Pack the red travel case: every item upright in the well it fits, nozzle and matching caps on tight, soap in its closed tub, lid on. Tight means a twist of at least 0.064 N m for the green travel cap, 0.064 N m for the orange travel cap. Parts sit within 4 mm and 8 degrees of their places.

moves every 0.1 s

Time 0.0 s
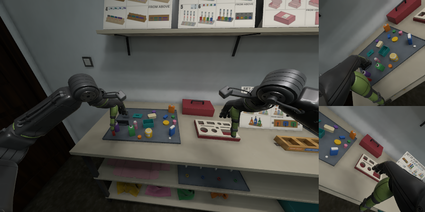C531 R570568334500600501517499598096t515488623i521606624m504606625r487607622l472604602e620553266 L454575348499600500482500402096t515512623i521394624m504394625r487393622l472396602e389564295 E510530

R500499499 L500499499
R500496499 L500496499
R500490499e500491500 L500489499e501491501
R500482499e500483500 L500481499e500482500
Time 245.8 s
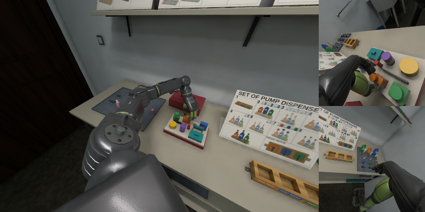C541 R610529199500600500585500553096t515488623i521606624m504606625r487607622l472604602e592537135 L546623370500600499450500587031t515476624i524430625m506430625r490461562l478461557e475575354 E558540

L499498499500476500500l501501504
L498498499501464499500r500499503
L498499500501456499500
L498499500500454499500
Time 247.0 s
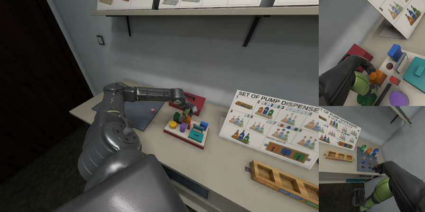C541 R611529199500600500585500553096t515488623i521606624m504606625r487607622l472604602e593537135 L546624370500600499424499435031t515476624i524430625m506430625r490460566l479461560e449567351 E558540

L499498500500452500500
L500499500500451500500
L500499500500455500500e537521502
L499498500500465501500
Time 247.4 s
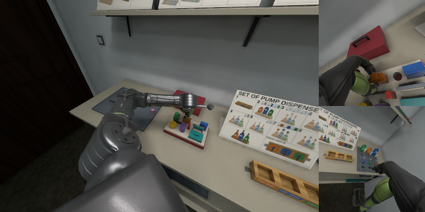C541 R611529199500600500585500553096t515488623i521606624m504606625r487607622l472604602e592537135 L546623370501600500482500402031t515476624i524430625m506430625r490460566l479461560e462577352 E558540

L499499499500477501500t500495500i500505500m500505500
L499500499500489501500
Li500505500m500505500
Lt500496500i500505500m500505500
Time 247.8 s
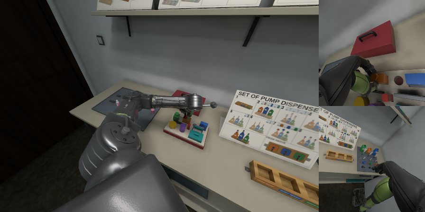C541 R610529199500600500585500553096t515488623i521606624m504606625r487607622l472604602e592537135 L545623370500600500497500400021t515472624i524435625m506436625r490460566l479461560e468579352 E558540

Lt500496500i500505500m500505500
Lt500501500i500501500m500505500
Lm500505500
Lt500495499i499504499m500501499
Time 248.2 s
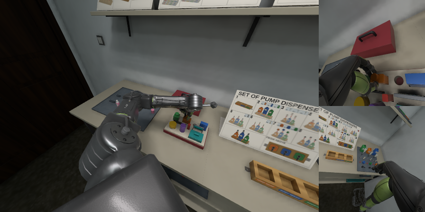C541 R610529199500600500585500553096t515488623i521606624m504606625r487607622l472604602e592537135 L546623370500600500497500400019t515473625i524437626m506441626r490460566l479461560e468579352 E558540

Lt501483495i499509497m500504497r500500498l500499498
Lt502476493i498511497m499507496r500500497l501500497
L499499500500505500500t502479493r500500497l501500497
L499500500500516500500i498512497r500500497l501500497
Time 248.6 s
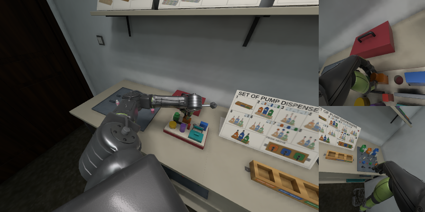C541 R610529199500600500585500553096t515488623i521606624m504606625r487607622l472604602e592537135 L545624370500600500490500400015t514469624i524437626m506441624r490460563l479461557e467579352 E558540

L498501500500528500500t503482494i498513496m500508497r500500497
L498501499500539499500t503481493i498514495r500500497l500500498
L499500499500544499500t503478492i498515495m500509496r500500497l500500498
L499500499500546500500t503474490i498516494m500510495l500500498
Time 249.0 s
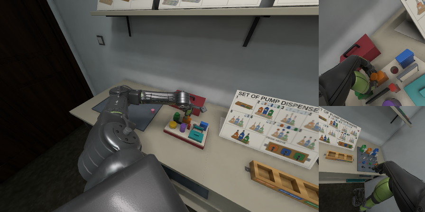C541 R610529199500600500585500553096t515488623i521606624m504606625r487607622l472604602e592537135 L546624370500600500443500418014t515469624i524438626m506441624r490460559l479461554e454572352 E558540

L500501499500545500500t503473490i497516494m500511495r500499498l500499498
L500501499500541500500
L499500498500538500500r499499499l500499499
L499500498499537500500
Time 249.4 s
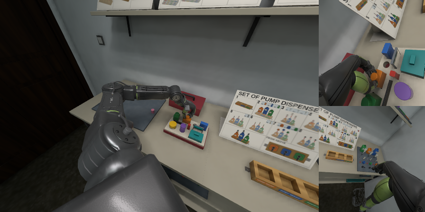C541 R611529199500600500585500553096t515488623i521606624m504606625r487607622l472604602e592537135 L546624370499600500404499473014t514468624i524437626m507441624r490459557l479460552e448566351 E558540

L499501499499537500500t504474490r499499499l500499499
L499501499500538500500
L499501498500540500500
L500501498499539500500r500498499l500499499
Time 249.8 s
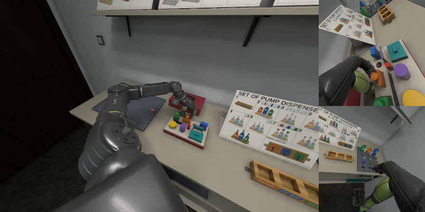C541 R610529199500600500585500553096t515488623i521606624m504606625r487607622l472604602e592537135 L546624370500600501405500530014t515469624i524437626m507442624r490458556l478459551e453570352 E558540

L499501498499533500500e525510504
L499500497499527500500
L499500497500525501500t502473489i497517493m499508496
L499500498500525501500
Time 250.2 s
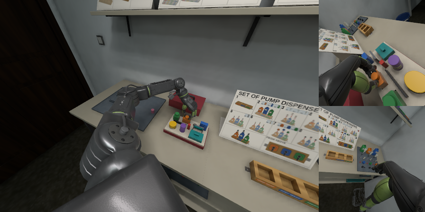C541 R610529199500600500585500553096t515488623i521606624m504606625r487607622l472604602e592537135 L546624370501600500425501566013t518468624i523437626m506444624r490457556l478458551e463573353 E558540

L499500498500522501500
L499500498500519501500t499474489m500506497
L499500498500515501500
L498500499500511500500t497475490i498519493
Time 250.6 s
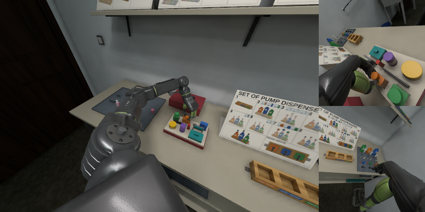C541 R610529199500600500585500553096t515488623i521606624m504606625r487607622l472604602e592537135 L546624370500600500444500583013t519468624i523436626m506444623r490457556l478458551e472575354 E558540

L498500499500506500500
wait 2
Lt496483494i498513496m500503498
Lt499496499i500503499m500501500
Lt500502500i500499500m500498500
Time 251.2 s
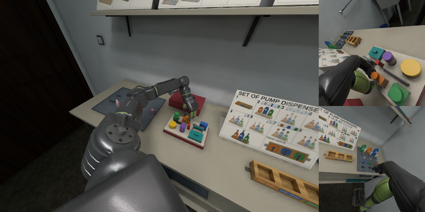C541 R610529199500600500585500553096t515488623i521606624m504606625r487607622l472604602e592537135 L546624370501600500447501585014t519468624i523435626m506444624r490457556l478458551e473575354 E558540

Lt500504500i500497500m500496500
Lt499506500i500494500m500491500r500501501l500500501
Lt497508500i500494499m500488501r500502504l500502503
Lt496508501i500499500m501488502r500501503l501502505
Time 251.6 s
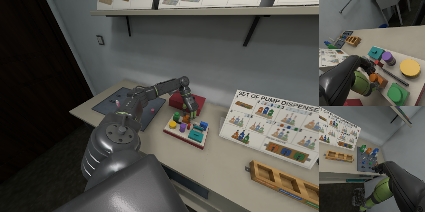C541 R610529199500600500585500553096t515488623i521606624m504606625r487607622l472604602e592537135 L546624370500600500447500585029t518475624i523429625m506433624r490458558l478459553e473575354 E558540

Lt497503501i500501500m500495502r500501506l501502506
L500496499t498500501i500502500m500500501
L500490499
L498483500500499500500r500500502l500500502
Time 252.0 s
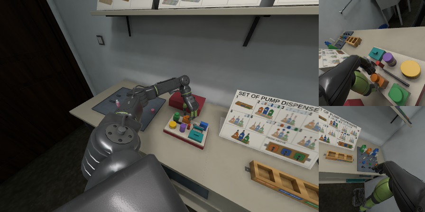C541 R610529199500600500585500553096t515488623i521606624m504606625r487607622l472604602e592537135 L546621370500600500447500585031t515477625i523430625m506431625r490459563l478461558e473575354 E558540

L493482502500496500500r500500502
L486485506500491500500r500500502
L476489512500483500500l501500501
L466493517500476500500t500501500i500498500m500498500r500501501
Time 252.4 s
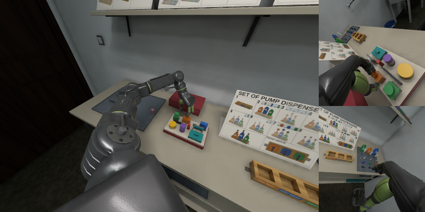C541 R610529199500600500585500553096t515488623i521606624m504606625r487607622l472604602e592537135 L540616373500600500435500576031t515476625i523430625m506431625r490459565l478461559e465571354 E558540

L459495520500472499500
L457496521500470499500
L457497521500469500500
L457498521500468500500
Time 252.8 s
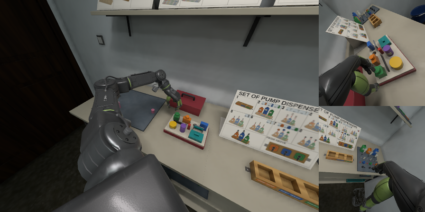C541 R610529199500600500585500553096t515488623i521606624m504606625r487607622l472604602e593537135 L520615383500600500406500535033t515477625i523429625m506429625r490460566l479461560e443561350 E558540

L457499521500469500500
L457501521500469500500
L457504521500469500500e477469483
L457508521501469500500e482477485
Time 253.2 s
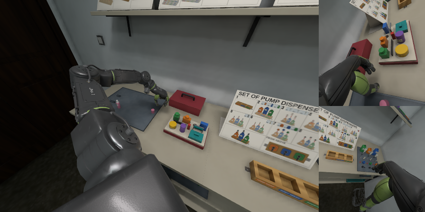C541 R611529199500600500585500553096t515488623i521606624m504606625r487607622l472604602e593537135 L502617393500600499401500488033t515477625i523428625m506429626r490460566l479461560e430545343 E558540

L459515521501470500500e488481488
L463523518500473500500
L474528512500482500500
L486527507501490500500
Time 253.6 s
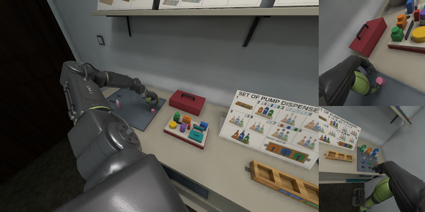C541 R611529199500600500585500553096t515488623i521606624m504606625r487607622l472604602e593537135 L488628400501600499411500455033t515477625i523428625m506429625r490460566l479461560e427540340 E558540

L495516502
hold
hold
hold
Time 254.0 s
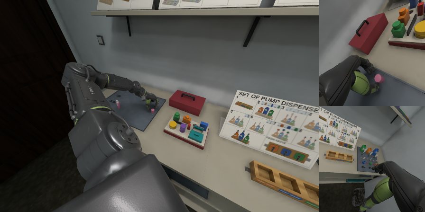C541 R611529199500600500585500553096t515488623i521606624m504606625r487607622l472604602e593537135 L487630400501600500412500453033t515477625i523428625m506429625r490460566l479461560e428542340 E558540

hold
L501498499
hold
L501498499
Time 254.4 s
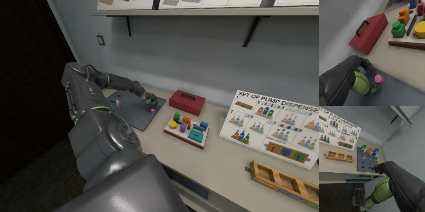C541 R611529199500600500585500553096t515488623i521606624m504606625r487607622l472604602e593537135 L488630400500600500412500453033t515477625i523428625m506429625r490460566l479461560e428542340 E558540

hold
hold
L500508498
L500517497500500501500
L501517497
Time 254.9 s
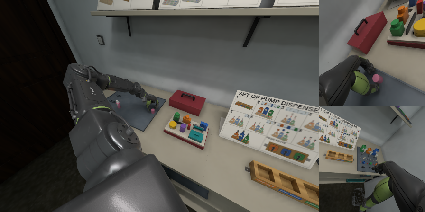C541 R611529199500600500585500553096t515488623i521606624m504606625r487607622l472604602e593537135 L488634400500600500412500453033t515477625i523428625m506429625r490460566l479461560e429543341 E558540

L500512498
L501506499
L500501499
hold
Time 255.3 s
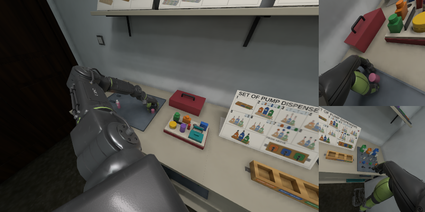C541 R611529199500600500585500553096t515488623i521606624m504606625r487607622l472604602e593537134 L488638400500600500411500453033t515477625i523428625m506429625r490460566l479461560e429545342 E558540

Lt500493500i500505500m500505500
hold
Lt500493500i500505500m500505500
Lt500494500i500505500m500505500
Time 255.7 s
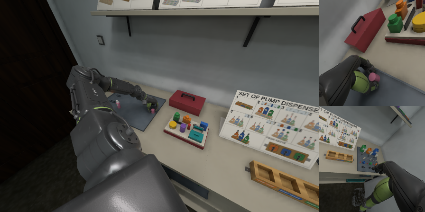C541 R611529199500600500585500553096t515488623i521606624m504606625r487607622l472604602e593537135 L488638400500600500412500453022t515471625i523433625m506434626r490460566l479461560e429545342 E558540

Lt500499500i500505500m500503500
L500499499t500497499i500501500m500502499
Lt501489497i500503499m500504498r500500499l500500499
Lt501482494i499506498m500507497r500500497l500500497
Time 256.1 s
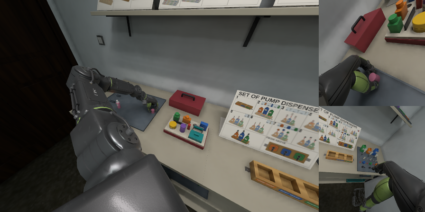C541 R611529199500600500585500553096t515488623i521606624m504606625r487607622l472604602e593537135 L488638400500600500412500453020t515470625i524435626m506435626r490460566l479461560e429545342 E558540

Lt502479493i499509497m500509496
Lm500510496r500500497l501500497
Li498510497r500500497
Ll501499498
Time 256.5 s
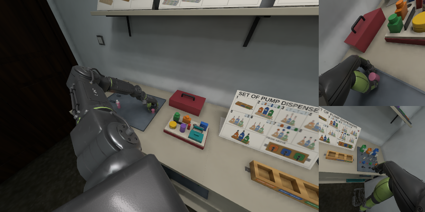C541 R611529199500600500585500553096t515488623i521606624m504606625r487607622l472604602e593537135 L488638400500600500412500453018t515468624i524436625m506435625r490460561l479461556e429545342 E558540

Lr500500497l500500498
L500497499
L500486499r500499497l500500498
L499472499
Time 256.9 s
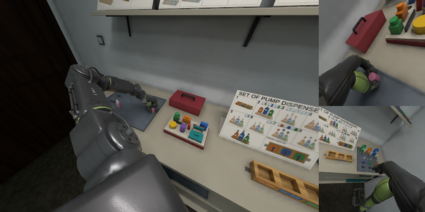C541 R611529199500600500585500553096t515488623i521606624m504606625r487607622l472604602e593537134 L488634399500600500412500453018t515468624i524436625m506435625r490460558l479460553e429544341 E558540

L496457497500499500500
L489448493500497500500r500499499l500499498
L473451486500492500500
L458460480500488499500
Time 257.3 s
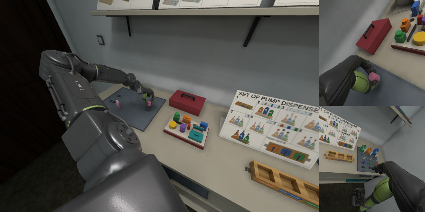C541 R611529199500600500585500553096t515488623i521606624m504606625r487607622l472604602e593537134 L482616397499600500415499448018t515468624i524436625m506435625r490459557l478459551e423531333 E558540

L446471479500485499500r499499499l500499499
L441483481499483500500
L438491489499482500500
L436496500499481500500e481503470
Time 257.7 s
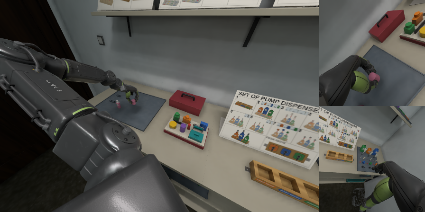C541 R611529199500600500585500553096t515488623i521606624m504606625r487607622l472604602e593537135 L453607390500600500433500426018t515468624i524436625m506435625r490458556l478458551e413520315 E558540

L438498515500480500500
L442499526500480500500
L447499536500481500500e498516511
L453500541500483500500
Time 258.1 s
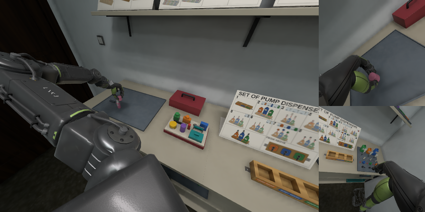C541 R611529199500600500585500553096t515488623i521606624m504606625r487607622l472604602e593537135 L429607403502600500458501409018t515468624i524436625m506435625r490458556l478458551e409527313 E558540

L462505539500486501500
L471513533500489501500
L485520519500493501500
L496523506e501518508
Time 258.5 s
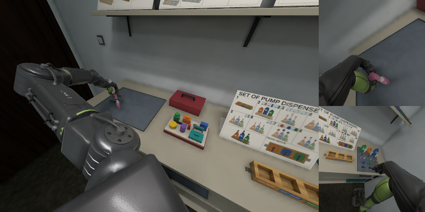C541 R611529199500600500585500553096t515488623i521606624m504606625r487607622l472604602e593537134 L418614414501600499471499404018t515468624i524436625m506435625r490458556l478458551e412536322 E558540

L501515500e498513501
Le499506501
hold
L502499500
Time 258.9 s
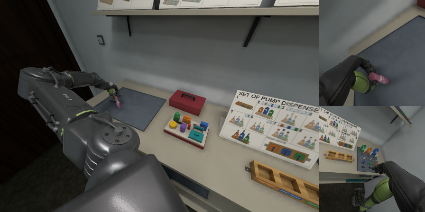C541 R611529199500600500585500553096t515488623i521606624m504606625r487607622l472604602e593537135 L418617414501600500471500404018t515468624i524436625m506435625r490458556l478458551e411539322 E558540

hold
hold
hold
L502499500
hold
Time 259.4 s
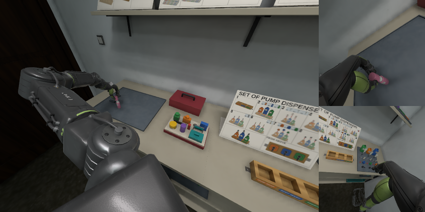C541 R611529199500600500585500553096t515488623i521606624m504606625r487607622l472604602e593537135 L418617414501600500471500404018t515468624i524436625m506435625r490458556l478458551e412539323 E558540

hold
hold
L500498500501500500500
L501499501501500499500
L501500500
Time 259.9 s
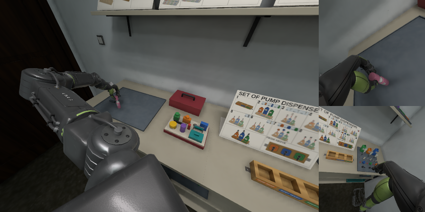C541 R611529199500600500585500553096t515488623i521606624m504606625r487607622l472604602e593537135 L418617415502600500471501404018t515468624i524436625m506435625r490458556l478458551e411540323 E558540

L501502500
L500503499
L501504499
L501509499
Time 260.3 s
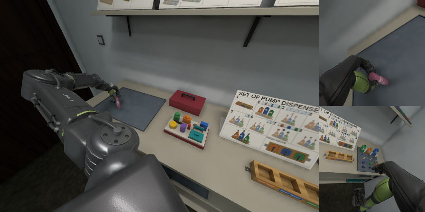C541 R611529199500600500585500553096t515488623i521606624m504606625r487607622l472604602e593537135 L418619415502600500471501404018t515468624i524436625m506435625r490458556l478458551e411541323 E558540

L501514500t503481494r500499500
L501510500
hold
L501499499
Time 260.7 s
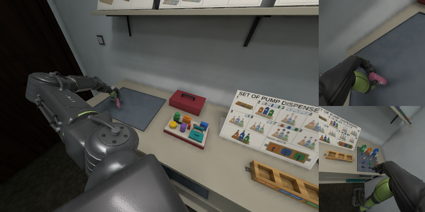C541 R611529199500600500585500553096t515488623i521606624m504606625r487607622l472604602e593537135 L418623415502600500470501404018t516468625i524436625m506435625r490457556l478458551e412544324 E558540

hold
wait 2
L500499499
hold
L500498499
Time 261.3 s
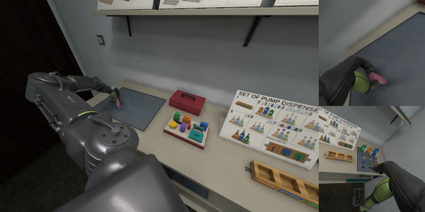C541 R611529199500600500585500553096t515488623i521606624m504606625r487607622l472604602e593537135 L418623415502600500471501404018t516468625i524436625m506435625r490457556l478458551e412544324 E558540

hold
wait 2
L501502499t503476491i498513496m499512495
L501506499t503475491m499513495
L501507499
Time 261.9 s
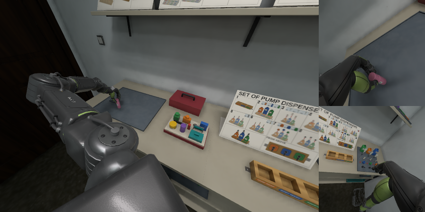C541 R611529199500600500585500553096t515488623i521606624m504606625r487607622l472604602e593537135 L418624415502600501471501404017t516468624i523436625m505436625r490457556l478458551e411544324 E558540

L500509499i498513495
hold
hold
L500502500
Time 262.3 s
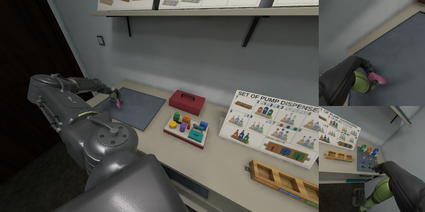C541 R611529199500600500585500553096t515488623i521606624m504606625r487607622l472604602e593537136 L418625415502600501471502404017t516468624i523436625m505436625r490457556l478458551e411545325 E558540

L501497500
L501493500
L501489499
L501490498
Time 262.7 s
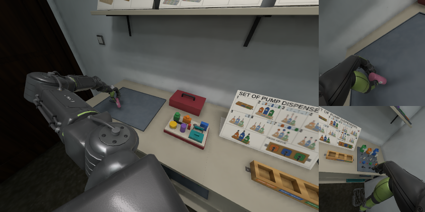C541 R611529199500600500585500553096t515488623i521606624m504606625r487607622l472604602e593537135 L418622414502600500471501404017t516468625i523436625m505436625r490457556l478458551e411543323 E558540

hold
L501498499
hold
hold
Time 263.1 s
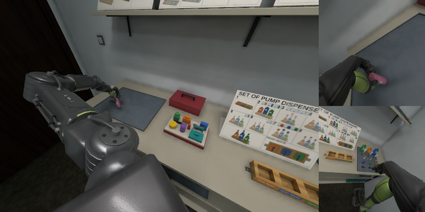C541 R611529199500600500585500553096t515488623i521606624m504606625r487607622l472604602e593537135 L418621414502600501471501404017t516468625i523436625m505436625r490457556l478458551e411543323 E558540

hold
hold
Lt502474490
hold
hold
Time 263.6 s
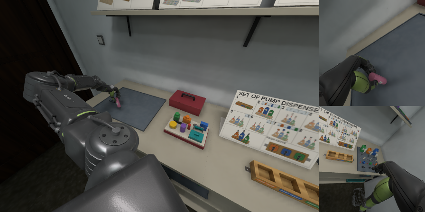C541 R611529199500600500585500553096t515488623i521606624m504606625r487607622l472604602e593537135 L418622414502600500471501404017t515468624i523436625m505436625r490457556l478458551e411543323 E558540

hold
Le497507498
Le495511495
Le495512495
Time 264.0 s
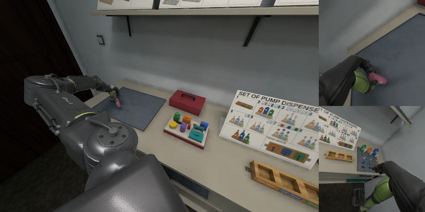C541 R611529199500600500585500553096t515488623i521606624m504606625r487607622l472604602e593537135 L418621414502600500470501404017t515468624i523436625m505436625r490457556l478458551e410545322 E558540

Le495513494
L500499499
Le498506497
hold
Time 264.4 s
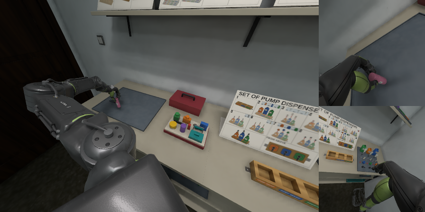C541 R611529199500600500585500553096t515488623i521606624m504606625r487607622l472604602e593537135 L418622414502600501470501404017t515468624i523436625m505436625r490457556l478458551e409550321 E558540

hold
L503483498
L507465497500501500500
L515454494500502500500
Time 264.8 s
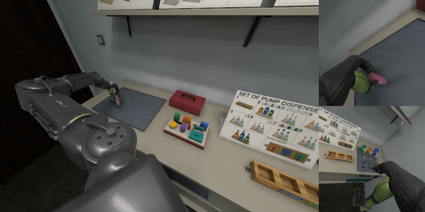C541 R611529199500600500585500553096t515488623i521606624m504606625r487607622l472604602e593537134 L420612414502600501470501405017t515468624i523436625m505436625r490457556l478458551e408546319 E558540

L526451490500503500500
L539457486500504500500
L549467482500505500500
L556479480500506500500
